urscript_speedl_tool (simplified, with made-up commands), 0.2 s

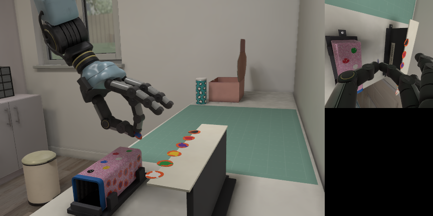R -78 180 625, 57 80 -21, 74 -61 -30, 0, tips 0 -10 175, 30 95 176, 0 7 177, -30 95 176. Camera 341, -1 22 98, 100 4 0

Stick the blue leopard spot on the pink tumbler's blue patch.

speedl(in_tool([-0.134, -0.172, -0.022, 0.25, -0.04, 0.01]), a=5)
rq_move(255)
set_thumb([0.000, 0.000, 0.000])
set_index([0.000, 0.000, 0.000])
set_middle([0.000, 0.000, 0.000])
set_ring([0.000, 0.000, 0.000])
